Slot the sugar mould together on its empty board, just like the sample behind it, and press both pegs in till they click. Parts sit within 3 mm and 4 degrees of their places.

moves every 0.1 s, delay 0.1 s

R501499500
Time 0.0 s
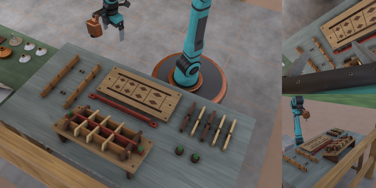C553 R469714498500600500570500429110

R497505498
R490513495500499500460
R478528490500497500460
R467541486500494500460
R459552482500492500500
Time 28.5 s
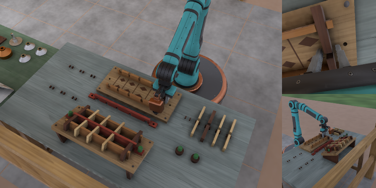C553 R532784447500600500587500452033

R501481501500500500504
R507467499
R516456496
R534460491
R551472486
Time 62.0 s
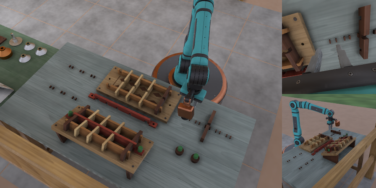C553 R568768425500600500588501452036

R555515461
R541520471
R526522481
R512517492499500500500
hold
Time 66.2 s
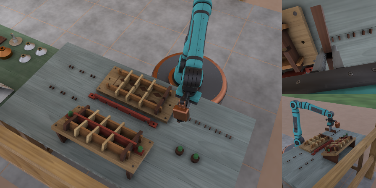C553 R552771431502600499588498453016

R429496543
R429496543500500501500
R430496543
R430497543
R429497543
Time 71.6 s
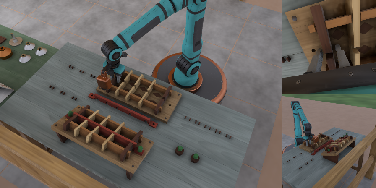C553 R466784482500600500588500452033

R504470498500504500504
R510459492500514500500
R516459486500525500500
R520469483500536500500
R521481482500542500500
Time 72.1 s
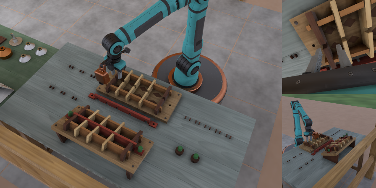C553 R471769478500600500572500431037

R520489483500545500500
R519493484500546500500
R519495485500546500500
R519497484500546500500
R520498484500546500500
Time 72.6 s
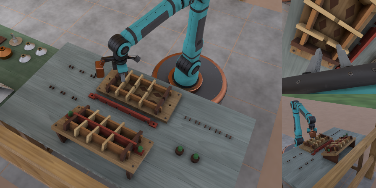C553 R479766471500600500510500400037

R521501482500545500500
R523504480500542500500
R522510481500534500500
R518517485500521500500
R512518491
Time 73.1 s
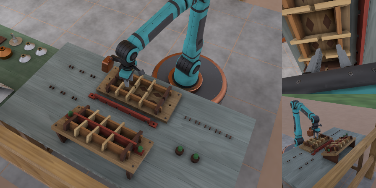C553 R488769463500600500454500411037

R506512496
hold
hold
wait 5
R496494493
R490491482
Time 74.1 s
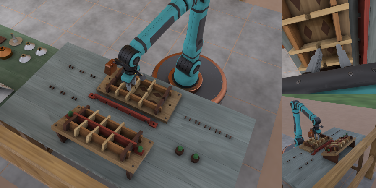C553 R490773461500600500452500412037

R483491469
R479496460
R476503456
R477512457
R481525465
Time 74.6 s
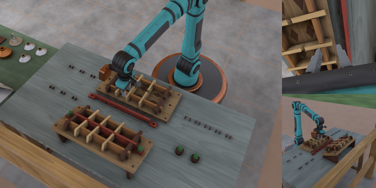C553 R481771446500600501452501412037

R487536475
R493541487
R497538495
R500527499
R500514500
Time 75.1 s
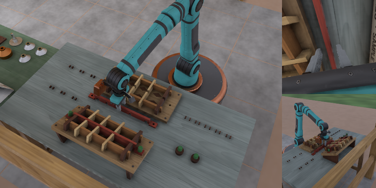C553 R476787437500600501452501412037

hold
hold
hold
R501499501499500500463
hold
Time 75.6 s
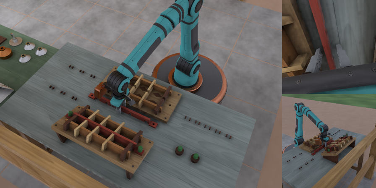C553 R476789437500600500452500412033

hold
hold
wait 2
R500489501
R501477501
R503460504
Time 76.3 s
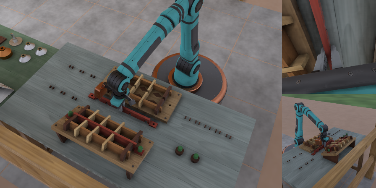C553 R476788437500600500452500412011

R507449508
R517446520
R528452533
R537465545
R542478550
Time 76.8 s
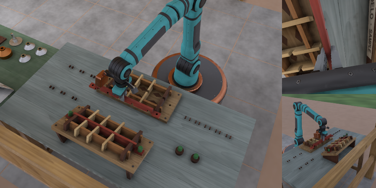C553 R483768445500600499452499412011

R542495550
R538507545
R526517531
R514520517
R506515506
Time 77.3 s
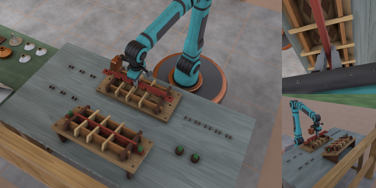C553 R499768464500600499452499412011

hold
hold
hold
R500498501
R500499501
R500501501
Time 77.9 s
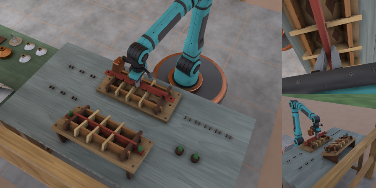C553 R499772464500600500452500412011

R501503501
R501505501
R501505501
R501506501
R500506500
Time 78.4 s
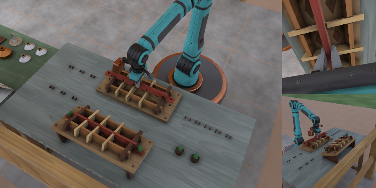C553 R499774465500600500452500412011

R500506500
R500506501
R501505501
R501505501
R501505501
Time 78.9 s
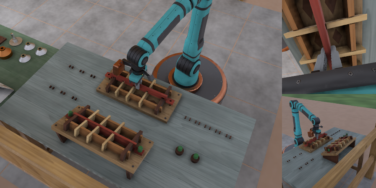C553 R499777464500600500452500412011

R501505501
R501505501
R501506500
R500506500
R500507501
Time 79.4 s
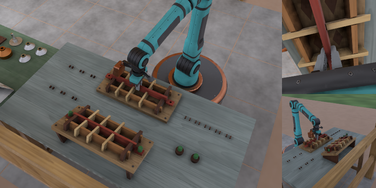C553 R499780464500600500452500412011

R500505501
R501505501
R501505501
R501504501
R500502501
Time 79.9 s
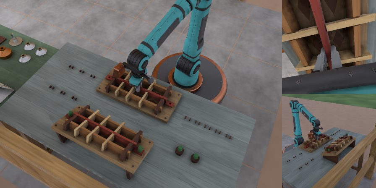C553 R499783465500600500452500412011

hold
hold
R501500500500500500522
hold
hold
hold
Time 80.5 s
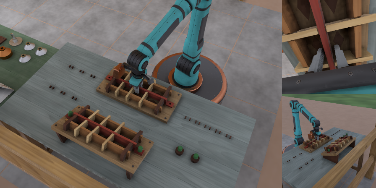C553 R499784464500600500452500412033

R500497501
R500488501
R502477499500500500513
R511470483
R521471464
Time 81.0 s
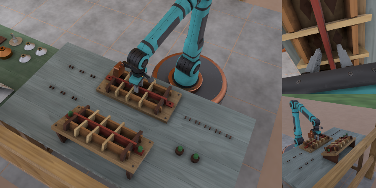C553 R500778463500600500452500412046

R531479445
R537487436
R540493432
R540495431
R540497431
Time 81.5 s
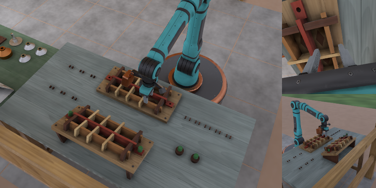C553 R515772436500600500452500412046

R540497431
R540497431
R540497431
R540498431
R540499431
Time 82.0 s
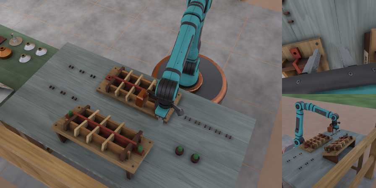C553 R533771405500600501452500412046

R539500433
R536502437
R529504449
R521506463
R512505480
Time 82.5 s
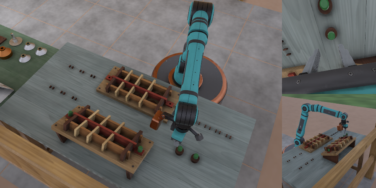C553 R548772380500600501452500412046

R505502492499500500500
hold
hold
hold
R500512502
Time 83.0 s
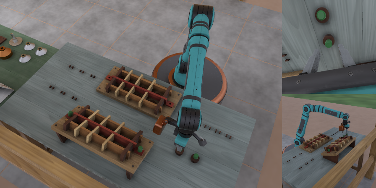C553 R549773377500600500452500412046

R499525503
R499532503
R500528502
R500518502
R500510502
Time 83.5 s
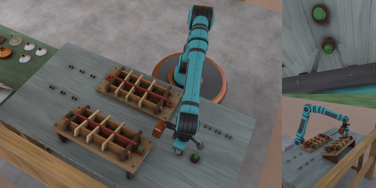C553 R549784378500600500452500412046

hold
hold
hold
R500498501500500500460
R500498501500500500460
R500498501500500500460
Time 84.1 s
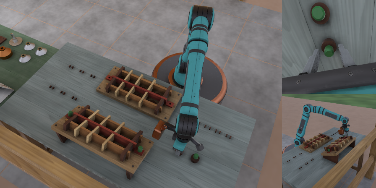C553 R549786378500600500452500412030

hold
hold
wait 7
R500487502
R500474504
R499459513
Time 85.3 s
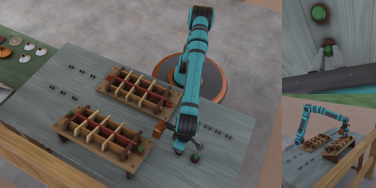C553 R549782378500600500452500412020

R497455527
R494463547
R493476565
R492489576
R491495580
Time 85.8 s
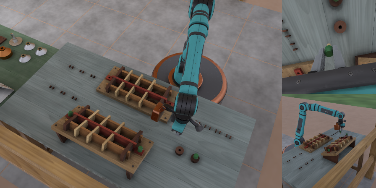C553 R547769395500600500452500412020

R491498580
R491500580
R492503577
R492507571
R494512554
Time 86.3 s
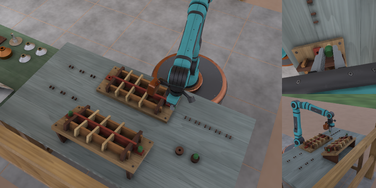C553 R542770433500600499452499412020

R496515535
R498512517
hold
hold
hold
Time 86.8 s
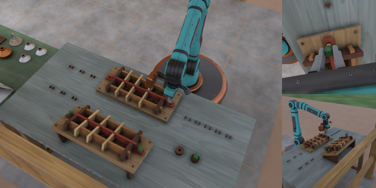C553 R541774442500600500452500412020

R501499501
R501501501
R500503501
R500505501
R500506501
R500506501
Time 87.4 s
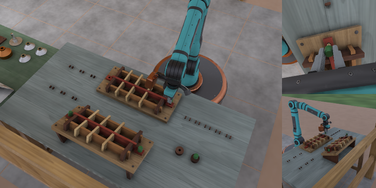C553 R541776442500600500452500412020

R500506501
R500506501
R501506501
R501506501
R501506502
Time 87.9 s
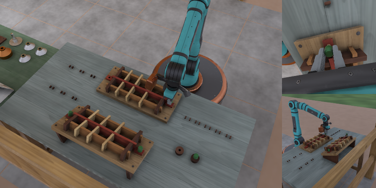C553 R541779442500600500452500412020

R500507502
R500507501
R500507501
R501507501
R501509501
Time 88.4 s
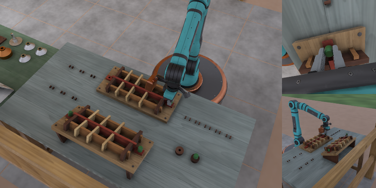C553 R541781442500600500452500412020

R501511501
R500512501
R500510501
R500508501
hold
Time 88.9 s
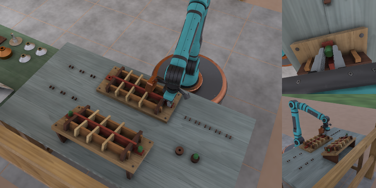C553 R541784442500600500452500412020

R500504501
R501502501
R501499501
R501497501
hold
R500496502
hold
hold
R500499501
hold
hold
hold
R500499501500500500519
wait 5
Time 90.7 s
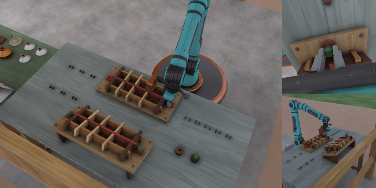C553 R541784442500600500452500412035

hold
hold
R501495501
R501485501
R502475496500500500507
R507471480
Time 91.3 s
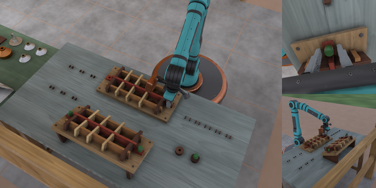C553 R541781442500600500452500412039

R513474462
R519482445
R522488436
R524492432
R524495431
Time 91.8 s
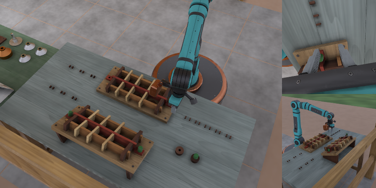C553 R548772421500600500452500412046

R524496432
R524496431
R524497432
R523498432
R522500436
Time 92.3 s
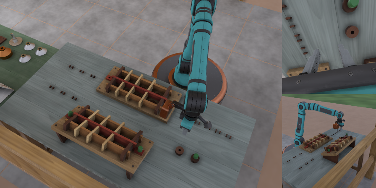C553 R559771390499600501452500412046

R519501443
R516504457
R510505471
R505503486
hold
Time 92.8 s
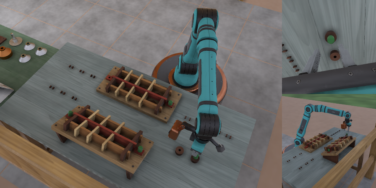C553 R566773369500600501452500412046

hold
hold
R500499501
R500503501
R501515501
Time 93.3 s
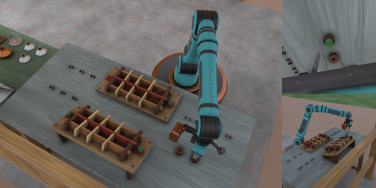C553 R566773368500600500452500412046

R501526501
R500530501
R500527501
R500517502
R500509502
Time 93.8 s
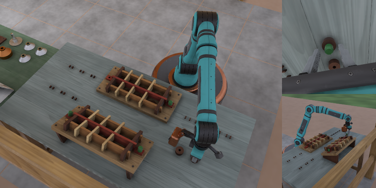C553 R566785368500600500452500412046

hold
R500499501
R500498501500500500460
R500498501500500500460
R500498501500500500460
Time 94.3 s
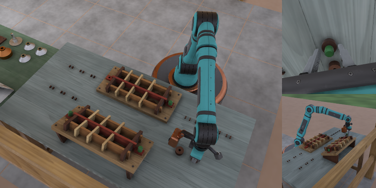C553 R566786368500600500452500412023

R500499501500500500477
hold
hold
R500487501
R500473502
R498452504
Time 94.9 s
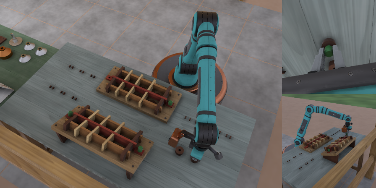C553 R566782368500600500452500412020

R494440508
R483436520
R471443533
R458458547
R451472554
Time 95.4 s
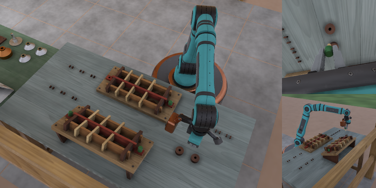C553 R557758378500600500452500412020

R448485558
R447492560
R446497560
R446499561
R446499561
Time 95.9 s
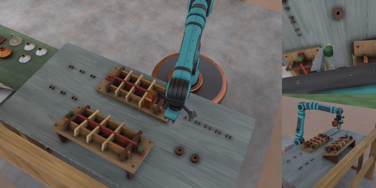C553 R534754404501600500452500412020

R446499561
R446499561
R446499560
R446499560
R445500560
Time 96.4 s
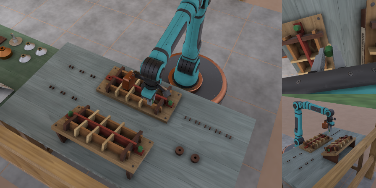C553 R510754430501600500452500412020

R446499561
R446500561
R446499561
R445500560
R445501560
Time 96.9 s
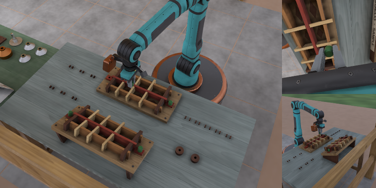C553 R486754456501600499452500412020

R446503560
R447509559
R449517557
R455531549
R464542540
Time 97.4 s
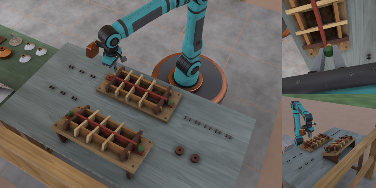C553 R463760481501600499452500412020

R478544525
R489536513
R497522504
R500510501
hold
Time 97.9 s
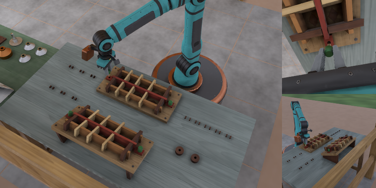C553 R457774488500600500452500412020

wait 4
R502499499
hold
hold
R501499500
hold
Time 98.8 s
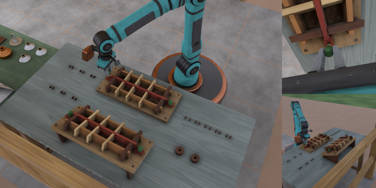C553 R457774487500600500452500412020

hold
R501500500
R501503500
R501505500
R501506501
R501506501
R501506501
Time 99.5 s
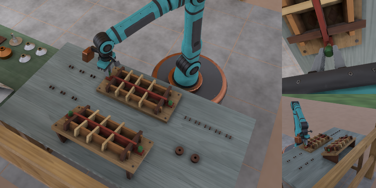C553 R457777487500600500452500412020

R501506500
R501505500
R501505500
R501505500500500500500
R501507500
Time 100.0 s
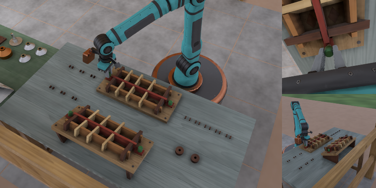C553 R457779487500600500452500412020

R501508500
R501508500
R501507500
R501508500
R501510500
